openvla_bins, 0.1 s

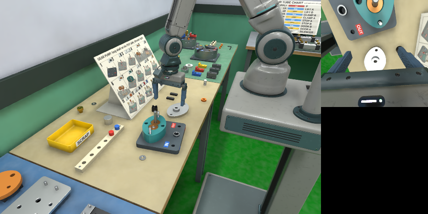R 35 -32 894, 0 85 52, -89 -24 38, 109. Base. Camera 550, 0 -85 -52

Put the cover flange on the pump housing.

137 126 145 128 135 131 254 128 128 128
